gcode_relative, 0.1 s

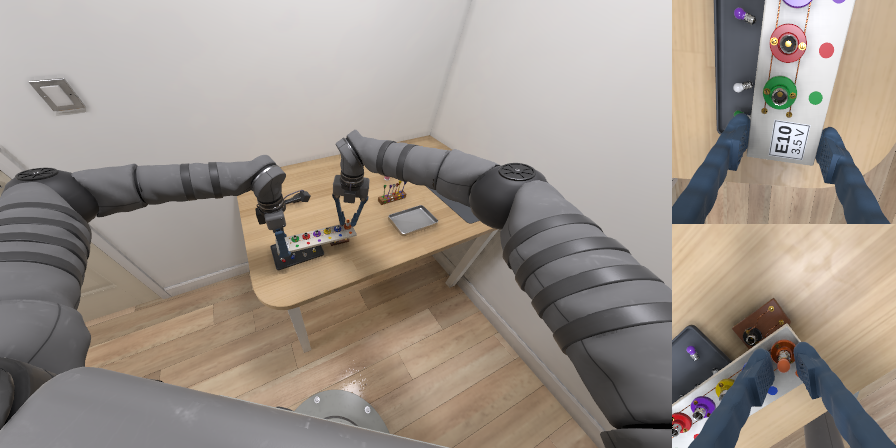R 616 62 899, 1 2 -100, 3 -100 -2, 19. L 502 253 875, 0 0 -100, -88 -48 0, 59. Camera 99 14 1427, 68 12 -73, 17 -99 0

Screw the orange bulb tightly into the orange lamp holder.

T1 G91 G1 X0.0 Y0.0 Z0.0 A-0.1 B-0.4 C10.9 S19.4
T2 G91 G1 X0.0 Y0.0 Z0.0 A0.0 B0.0 C0.0 S50.4
